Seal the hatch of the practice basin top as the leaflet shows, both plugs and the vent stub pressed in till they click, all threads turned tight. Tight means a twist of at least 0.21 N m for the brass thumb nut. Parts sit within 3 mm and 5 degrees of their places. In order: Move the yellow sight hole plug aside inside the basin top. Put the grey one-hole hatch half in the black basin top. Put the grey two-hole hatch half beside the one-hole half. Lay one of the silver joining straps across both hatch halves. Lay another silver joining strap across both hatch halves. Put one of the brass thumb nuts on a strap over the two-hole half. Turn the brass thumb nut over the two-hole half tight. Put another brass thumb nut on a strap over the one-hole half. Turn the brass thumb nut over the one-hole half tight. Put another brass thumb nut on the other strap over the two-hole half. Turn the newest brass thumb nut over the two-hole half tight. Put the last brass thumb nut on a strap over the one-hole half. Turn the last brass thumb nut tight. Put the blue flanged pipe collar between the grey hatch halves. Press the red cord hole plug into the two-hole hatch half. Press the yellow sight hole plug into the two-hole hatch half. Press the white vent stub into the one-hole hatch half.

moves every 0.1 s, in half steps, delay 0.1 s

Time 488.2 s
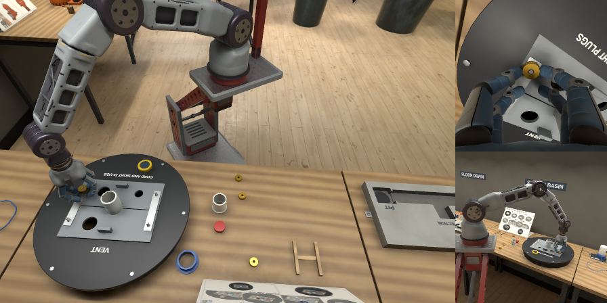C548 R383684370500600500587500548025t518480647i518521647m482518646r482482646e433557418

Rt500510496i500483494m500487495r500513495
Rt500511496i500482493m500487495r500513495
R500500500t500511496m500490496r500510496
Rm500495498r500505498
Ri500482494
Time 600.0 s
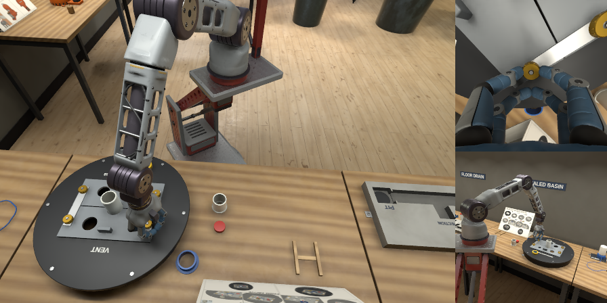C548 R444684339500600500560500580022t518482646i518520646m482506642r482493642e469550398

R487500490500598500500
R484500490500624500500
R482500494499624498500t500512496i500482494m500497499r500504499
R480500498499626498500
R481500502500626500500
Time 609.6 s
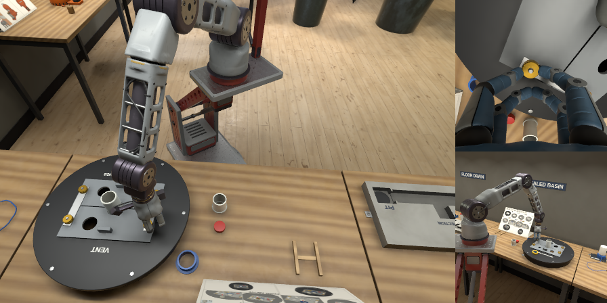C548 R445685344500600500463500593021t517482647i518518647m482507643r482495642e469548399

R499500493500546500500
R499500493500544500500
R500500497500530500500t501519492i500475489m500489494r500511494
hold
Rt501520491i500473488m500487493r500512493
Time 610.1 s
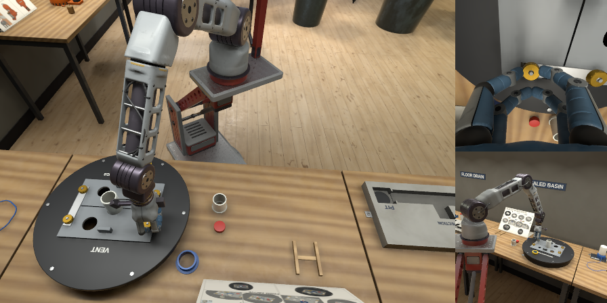C548 R445685342500600500495500600021t518482647i518519647m482506642r482495642e468549399

Rr500512494
Rt501515494i500480492m500491496r500509496
Rt500505499i500493498m500497499r500503499
Rt500499500i500501500m500501500r500499500
hold
Rt500500499i500501500m500501500r500499500
Rt500500499
Rt500498500i500502500m500502500r500497500
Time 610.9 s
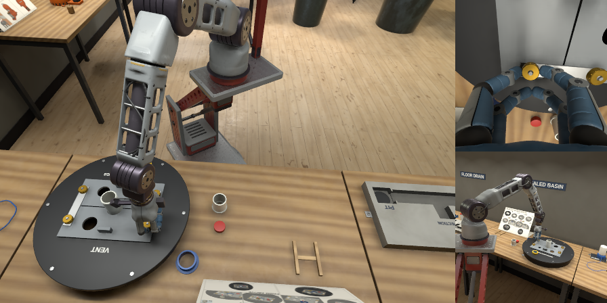C548 R445685342500600500496500600026t518479647i518521647m482508643r482493643e469549399

Rt500495500i500506500m500510502r500490502
Rt500495500m500512503r500487503
Rt500497500i500503500m500512503r500487503
Rt500501500m500508502r500491502
hold
Rr500497501
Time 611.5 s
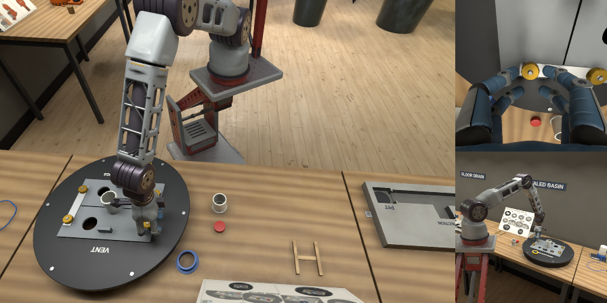C548 R445685343500600500496500600035t518475647i518526647m482522646r482479646e469549399

Ri500499499
Rm500501500
Rr500499500
Ri500499500
R500498500
R500490500
R500478500498496501500
R500466500497488502500
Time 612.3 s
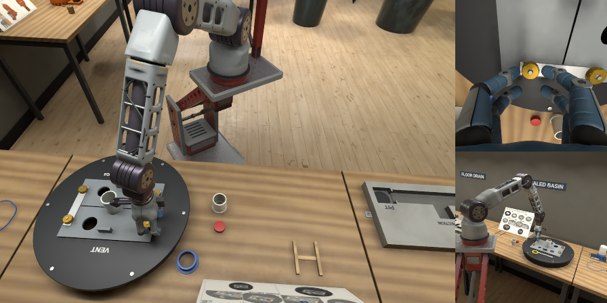C548 R445683342500600500495500600032t518476647i518524646m482524646r482476647e469547399

R503460500492476503500t500499499i500501500m500502500r500499500
R504458499488460507500t500495499i500505500m500505500r500495500
R508462497485446510500t500492500i500508500m500509500r500492500
R514472492483434514500t500490500i500511500m500511500r500489500
R522484486481426518500t500492500i500509500r500491500
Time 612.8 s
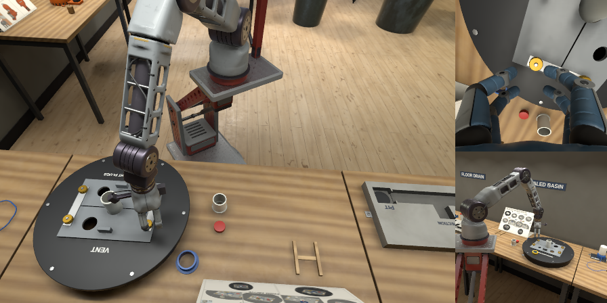C548 R447673341495599488458509590046t518468647i518531646m482531647r482469647e472537404

R530498479480422520500
R534508476481422525500
R537514473481422528500
R539514472482422529500m500501500
R536514472483424534500
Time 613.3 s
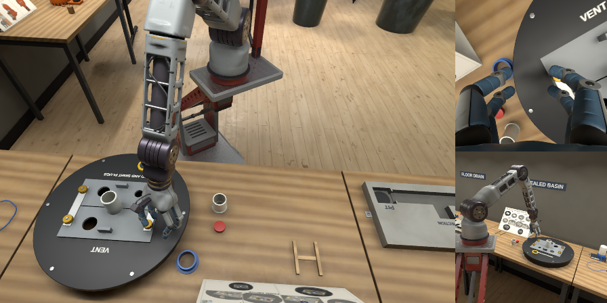C548 R455675334489594466409504541057t518464646i518536646m482536646r482464647e478535403

R539514472483426536500
R541516471484428538500
R541518471484428541500
R539516472483428544500
R537514473483432546500
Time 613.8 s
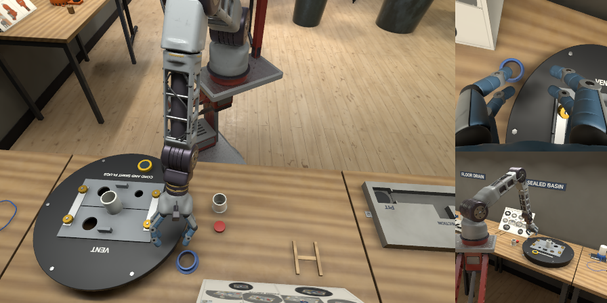C548 R464678326487583446406471479057t518464646i518536646m482536646r482464647e483540399

R535516473484438545500
R530518477486446544500
R523516484488456537500
R515512490491468530500
R508508494495482516500
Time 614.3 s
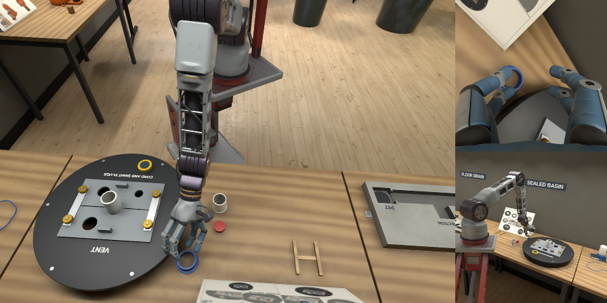C548 R471682321486572432439439449057t518464646i518536646m482536646r482464647e486547394

hold
hold
hold
R500506500510500497500
R499514498523500494500
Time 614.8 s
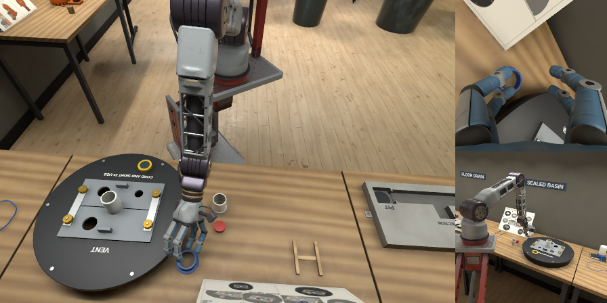C548 R472683320487573433442439446057t518464646i518536646m482536646r482464647e487548394

R499520496538500493500
R499524496547500491500
R499526496552500492500
R498528494554500491500
R499530493555500490500
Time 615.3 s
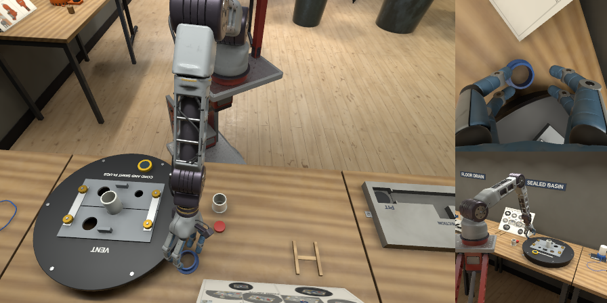C548 R472690320493594466438469428057t518464646i518536646m482536646r482464647e486551392

R501530494553500489500
R498532497543500494500
R499534498532500495500
R500534500519500495500
R500532500509500498500
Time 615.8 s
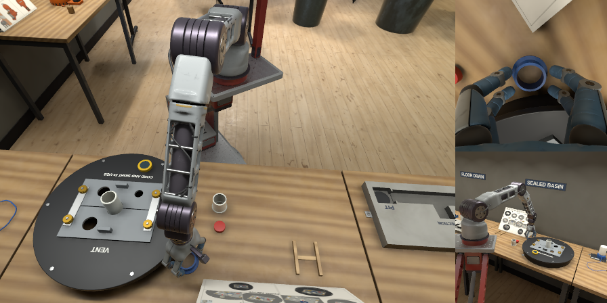C548 R472698320500600499437499422057t518464646i518536646m482536646r482464647e485568386

R500524500
R502516499
hold
R500502500
hold
